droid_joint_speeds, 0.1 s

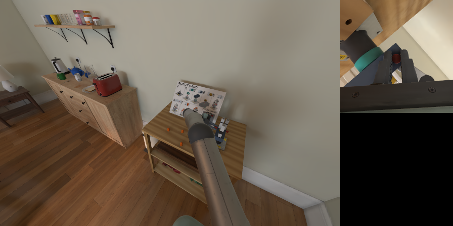R joints -43 64 -16 59 -48 82 -19, 667 203 893, 31 -85 -43, 81 0 59, 12. Torso joints 463. Base. Camera 7 194 1486, 67 39 -63, 51 -86 0

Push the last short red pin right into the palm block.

[-0.02, 0.01, 0.00, -0.01, 0.01, 0.02, 0.00, 0.76, 0.000, 0.000, 0.000, 0.00]
